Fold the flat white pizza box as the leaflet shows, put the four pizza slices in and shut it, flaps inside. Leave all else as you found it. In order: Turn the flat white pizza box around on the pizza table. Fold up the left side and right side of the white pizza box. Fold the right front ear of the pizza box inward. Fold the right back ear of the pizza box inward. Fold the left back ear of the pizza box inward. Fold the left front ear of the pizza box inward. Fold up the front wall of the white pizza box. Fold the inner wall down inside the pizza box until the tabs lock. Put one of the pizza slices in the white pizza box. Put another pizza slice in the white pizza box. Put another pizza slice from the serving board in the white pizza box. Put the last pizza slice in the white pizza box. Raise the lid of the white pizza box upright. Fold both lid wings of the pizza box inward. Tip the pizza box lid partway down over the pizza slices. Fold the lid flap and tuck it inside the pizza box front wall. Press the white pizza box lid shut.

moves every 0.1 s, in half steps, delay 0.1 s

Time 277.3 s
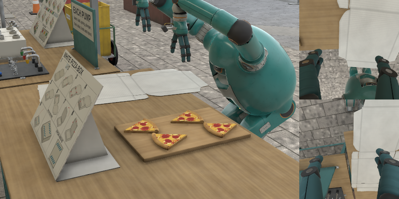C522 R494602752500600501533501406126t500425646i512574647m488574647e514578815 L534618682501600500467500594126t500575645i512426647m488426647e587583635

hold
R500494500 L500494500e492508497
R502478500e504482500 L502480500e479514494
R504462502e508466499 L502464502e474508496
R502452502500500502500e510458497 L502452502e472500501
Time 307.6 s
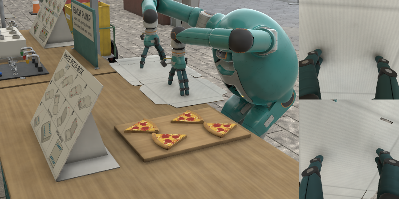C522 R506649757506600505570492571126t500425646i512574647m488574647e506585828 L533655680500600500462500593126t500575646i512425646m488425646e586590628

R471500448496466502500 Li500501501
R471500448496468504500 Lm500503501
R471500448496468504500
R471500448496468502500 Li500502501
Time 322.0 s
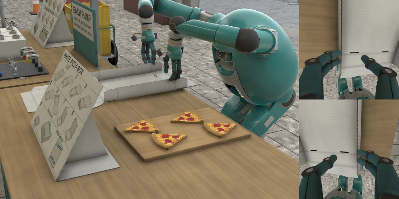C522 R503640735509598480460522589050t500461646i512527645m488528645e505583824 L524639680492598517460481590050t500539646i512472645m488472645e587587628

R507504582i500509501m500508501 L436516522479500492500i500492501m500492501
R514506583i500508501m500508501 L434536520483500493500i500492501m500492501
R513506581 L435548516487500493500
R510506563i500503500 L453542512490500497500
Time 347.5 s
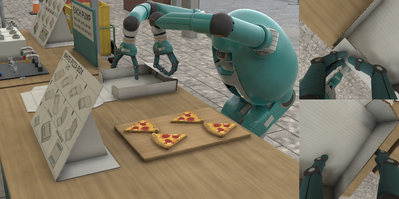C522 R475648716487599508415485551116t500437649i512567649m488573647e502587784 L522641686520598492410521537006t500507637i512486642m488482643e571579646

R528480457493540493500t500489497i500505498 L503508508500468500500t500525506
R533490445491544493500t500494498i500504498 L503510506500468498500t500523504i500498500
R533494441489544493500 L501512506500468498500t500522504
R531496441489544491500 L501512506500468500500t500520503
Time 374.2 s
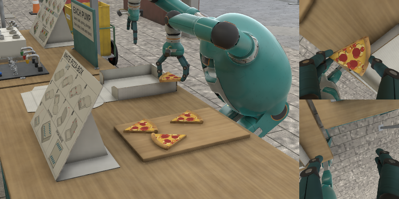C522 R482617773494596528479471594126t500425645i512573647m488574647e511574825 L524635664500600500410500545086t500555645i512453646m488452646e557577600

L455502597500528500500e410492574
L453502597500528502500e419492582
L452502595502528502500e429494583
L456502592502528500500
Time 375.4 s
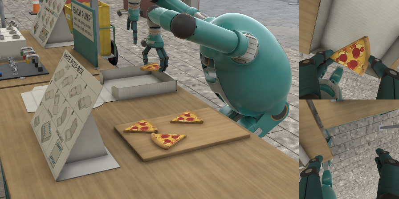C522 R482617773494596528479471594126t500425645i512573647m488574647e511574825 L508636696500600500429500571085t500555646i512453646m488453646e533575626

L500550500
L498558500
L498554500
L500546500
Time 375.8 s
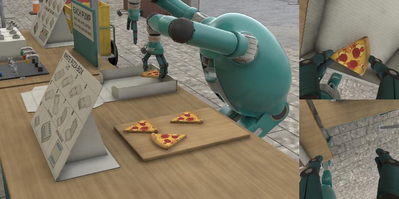C522 R482617773494596528479471594126t500425645i512573647m488574647e511574825 L508645696500600500429500571085t500555646i512453646m488453647e531580625

L500536500t500490500i500510500m500509500
L500528500
L500520500
hold
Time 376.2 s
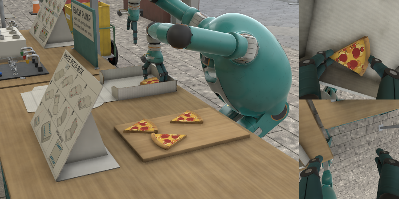C522 R482617773494596528479471594126t500425645i512573647m488574647e511574825 L508654696500600500429500571084t500555645i512455647m488453646e530585625

hold
L500506500
hold
Lt500494500i500505500m500505500
Lt500499500i500501500m500501500
Lt500501500i500499500m500499500
Lt500502500i500497500m500497500
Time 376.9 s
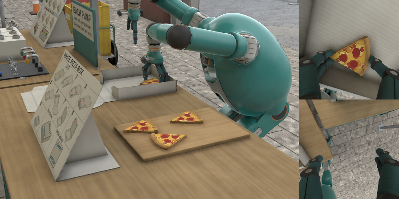C522 R482617773494596528479471594126t500425645i512573647m488574647e511574825 L508654696500600499429501571085t500556645i512454646m488453646e529585626

Lt500503500i500496500m500496500
Lt500505500i500490500m500491500
Lt500511500i500480500m500481500
L502506498t500510500i500475499m500476499
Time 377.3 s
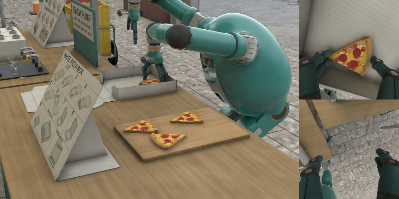C522 R482617773494596528480471594126t500425645i512573647m488574647e511574825 L508654696500600499429501571100t500563645i512446647m488446647e529585626

Lt500505500i500478498m500479498
Li500487497m500486497
Li500498500m500493499
Li500503501m500498500
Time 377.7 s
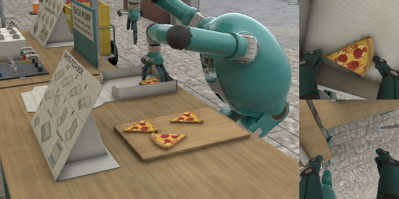C522 R482617773494596528479471594126t500425645i512573647m488574647e511574825 L508655696500600500429500571126t500568645i512425645m488424644e529586625

Li500507502m500507502
Lt500496502i500505502m500506503
L500494500t500492502i500507502m500508503
L500480500t500489502i500509503m500509503
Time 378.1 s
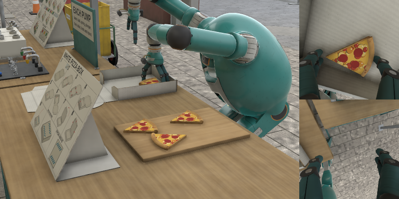C522 R482617773494596528479471594126t500425645i512573647m488574647e511574825 L508654696500600500429500571120t500566646i512430646m488428647e530585625

L500458500t500491502e508474501
L500434500m500505501e512462503
L500420502i500502501e514460503
L500414500t500509498i500497498m500497498e516458503
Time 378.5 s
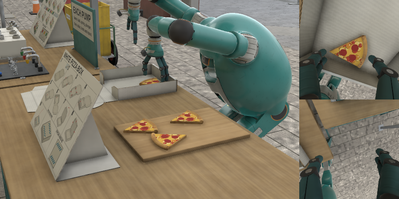C522 R482617773494596528479471594126t500425645i512573647m488574647e511574825 L508644696500600500429500571105t500558648i512436648m488436648e531581625

L504426482500510500500t500507499i500497499m500497499
L516464436500536500500t500508498i500498498m500498498
L527498395500556498500i500499499m500500499
L529508381500562500500
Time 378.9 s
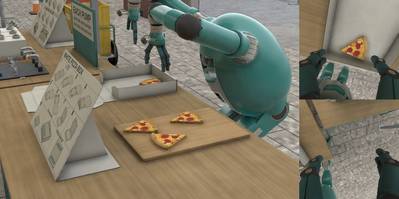C522 R482617773494596528480471594126t500425645i512573647m488574647e511574825 L511632683500600500448500585115t500566646i512435647m488434647e541577614

L531508381498562500500e584522410
L532508385498562500500e591518421
L532508385498564498500e598518429
L531508383498564498500
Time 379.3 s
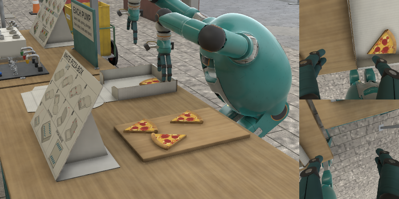C522 R482617773494596528480471594126t500425645i512573647m488574647e511574825 L518634661500600500487500599116t500567646i512434647m488434647e556581600

L529508383498564500500
L529506383498564500500
L530506385498564500500
L529506383498564500500
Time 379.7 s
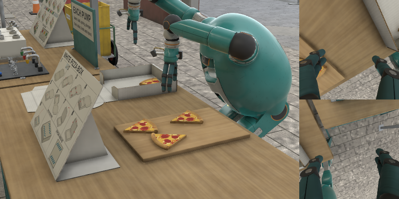C522 R482617773494596528479471594126t500425645i512573647m488574647e511574825 L525635635500600500535500594116t500567646i512434647m488434647e579585588

L529508383498564500500
L530508385498564498500
L532506385498564498500
L531506383498564500500
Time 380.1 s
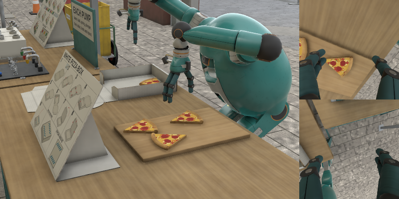C522 R482617773494596528479471594126t500425645i512573647m488574647e511574825 L532637606500600500578500563116t500567646i512434647m488434647e604585586

L525506401498554500500
L513504449498530500500
hold
hold
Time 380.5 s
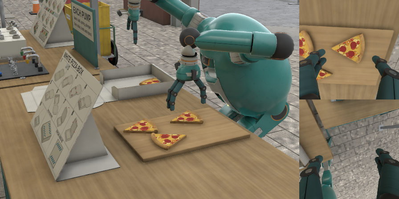C522 R482617773494596528480471594126t500425645i512573647m488574647e511574825 L536638592500600500591500541116t500567646i512434647m488434647e610585587

hold
hold
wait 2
L500498502
hold
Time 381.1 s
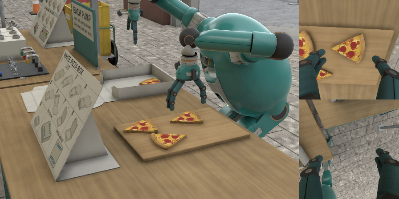C522 R482617773494596528479471594126t500425645i512573647m488574647e511574825 L536638593500600500591500541116t500567646i512434647m488434647e610585587

hold
L500532502
L500560504500502500500
L500554504
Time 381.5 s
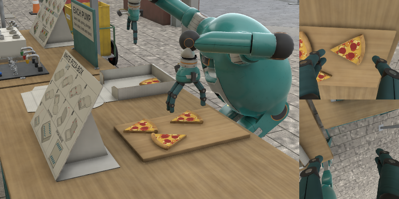C522 R482617773494596528479471594126t500425645i512573647m488574647e511574825 L536642593500600500591500541116t500567646i512434647m488434646e610585587

L500536502
L500528500
L500526500
L500516500
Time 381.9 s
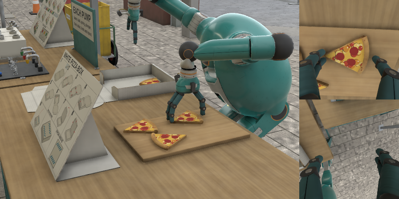C522 R482617773494596528479471594126t500425645i512573647m488574647e511574825 L536650594500600500591500541116t500567646i512434647m488434646e610585587

hold
hold
L505500508t500494500i500505500m500505500
L507500513
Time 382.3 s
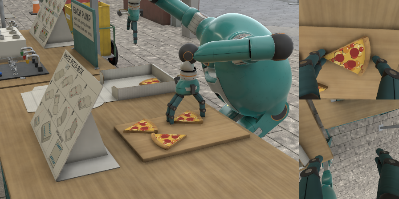C522 R482617773494596528479471594126t500425645i512573647m488574647e511574825 L536652594500600500591500541114t500566646i512435647m488435647e610585587

Li500505500m500505500
Lt500497500i500505500m500505500
Li500505500m500505500
Lt500497500i500505500m500505500
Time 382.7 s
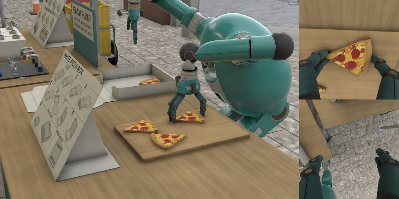C522 R482617773494596528479471594126t500425645i512573647m488574647e511574825 L537651595500600500591500540104t500562645i512441647m488441646e611585587

L500500500t500496500i500505500m500505500
Lt500496500i500505500m500506500
Lt500501500i500505500m500501500
Li500506500
Li500506500
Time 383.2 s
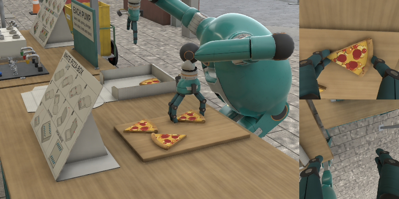C522 R482617773494596528479471594126t500425645i512573647m488574647e511574825 L537652595500600500591500541099t500561645i512446646m488445646e611585587

Li500506500
Li500506500
Li500506500
Li500506500
Li500506500
Li500506501
Li500506501
hold
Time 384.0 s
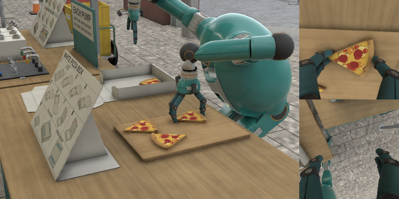C522 R482617773494596528479471594126t500425645i512573647m488574647e511574825 L537651595500600500591500541098t500564645i512453647m488445646e611585587

Li500505500
hold
Lt500493501i500501500m500502501
Lt500489501i500503500m500505501
Lt500486501i500506500m500508501
Lt500487501i500509500m500510500
hold
Li500510500
hold
L500500500
L500492500
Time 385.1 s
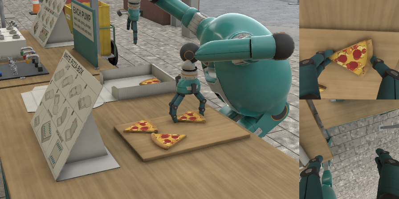C522 R482617773494596528479471594126t500425645i512573647m488574647e511574825 L537651595500600500591501541092t500559645i512453647m488447646e611585587

L500480502
L507460507
L513442513
L514436521500498500500
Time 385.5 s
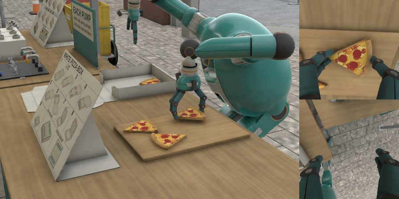C522 R482617773494596528479471594126t500425645i512573647m488574647e511574825 L538645596500600500591500541090t500558645i512454647m488447646e613584588

L511436529500496500500
L484454548500484498500
L454478568502472498500
L435494578502464500500
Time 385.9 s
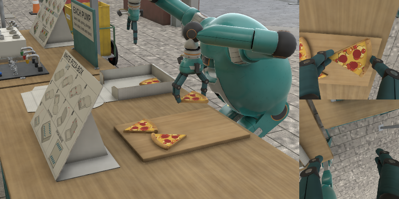C522 R482616773494596528480471594126t500425645i512573647m488574647e511574825 L536634605500600499587500548089t500558645i512455647m488448646e606585587

L431500581500462500500
L433502580500462500500e394514502
L433502580502462500500e397508511
L431502581502462502500
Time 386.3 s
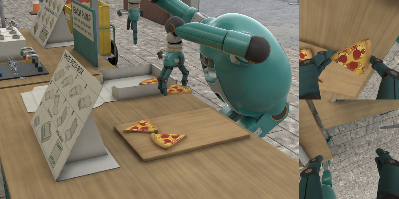C522 R482617773494596528479471594126t500425645i512573647m488574647e511574825 L523633620500600499573500568088t500557645i512456647m488448646e588587586

L431504581500462502500
L431502581500462500500
L433502580502462500500
L433502580502462502500e410502550
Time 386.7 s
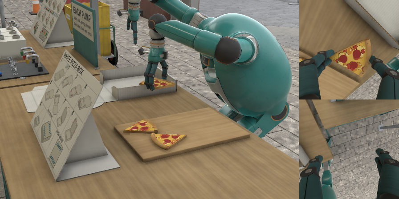C522 R482617773494596528479471594126t500425645i512573647m488574647e511574825 L506634640501600500547500588088t500557645i512456647m488448646e559590595

L433504580500462502500t500488500i500509499m500510500e415496558
L431502581500462500500e419496564
L433502578500462500500e424498569
L433502578500462502500e432496572
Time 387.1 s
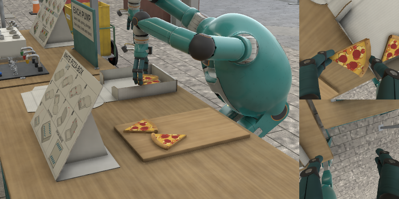C522 R482616773494596528480471594126t500425645i512573647m488574647e511574825 L491635658501600500520500598086t500556645i512457646m488449646e541589609

L433502578500464502500
L433502580502464502500
L435504578500464502500
L457502552500474502500
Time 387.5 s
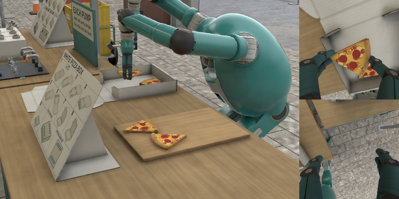C522 R482617773494596528479471594126t500425645i512573647m488574647e511574825 L478635674501600500495500600085t500555645i512457646m488449646e530589622

L484500520
hold
hold
hold
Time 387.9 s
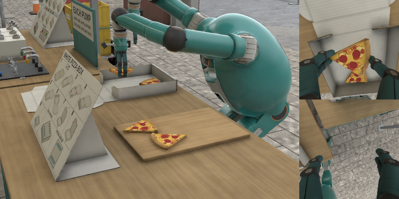C522 R482617773494596528479471594126t500425645i512573647m488574647e511574825 L472636680500600500483500599084t500555645i512457646m488450646e526589630

hold
L500524500
L500548500
L500560498
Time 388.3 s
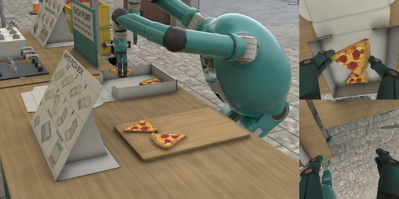C522 R482617773494596528480471594126t500425645i512573647m488574647e511574825 L472639680500600500484500599084t500554645i512458646m488450646e526592629

L498554500
L500548500
L500540502
L500530500
